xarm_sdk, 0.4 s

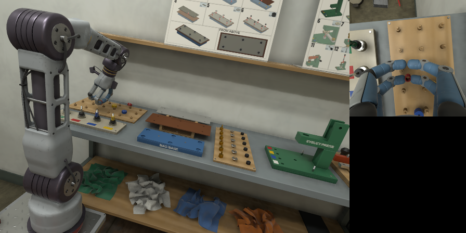R 665 81 36, 2 35 -94, 100 -7 -1, 1, tips 18 -9 129, 18 7 128, -18 12 130, -18 -12 130. Base. Camera -172 -417 379, 92 14 -36, 21 -97 15
arm.set_servo_cartesian([665.1, 80.7, 35.8, -179.6, -20.5, 86.0])
arm.set_gripper_position(6)
arm.move_thumb(18.4, -9.5, 128.7)
arm.move_index(18.4, 7.5, 128.1)
arm.move_middle(-18.4, 12.3, 130.0)
arm.move_ring(-18.4, -12.3, 130.1)
base.move(0.0, 0.0, 0.0)

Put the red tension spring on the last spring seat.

arm.set_servo_cartesian([561.2, 97.3, 66.9, -179.7, -20.4, 90.0])
arm.set_gripper_position(4)
arm.move_thumb(18.4, -9.4, 128.8)
arm.move_index(18.4, 8.1, 128.2)
arm.move_middle(-18.4, 7.2, 127.7)
arm.move_ring(-18.4, -7.1, 127.8)
base.move(0.0, -0.2, 0.0)
